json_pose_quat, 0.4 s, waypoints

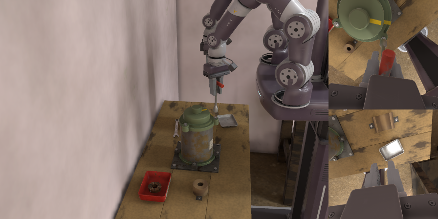R 347 -263 1072, 0 0 -100, -13 -99 0, 18. L 322 32 1081, -1 1 -100, -84 -54 0, 19. Base. Camera 355 1351 1728, 12 -87 -48, -99 -11 -5
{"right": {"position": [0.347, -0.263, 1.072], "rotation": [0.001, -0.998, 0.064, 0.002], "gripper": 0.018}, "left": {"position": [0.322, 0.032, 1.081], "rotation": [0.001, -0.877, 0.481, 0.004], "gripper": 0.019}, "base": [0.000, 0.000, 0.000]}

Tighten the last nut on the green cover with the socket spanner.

{"right": {"position": [0.347, -0.263, 1.073]}, "left": {"position": [0.323, 0.031, 1.085], "rotation": [0.002, -0.892, 0.451, 0.003], "gripper": 0.000}}
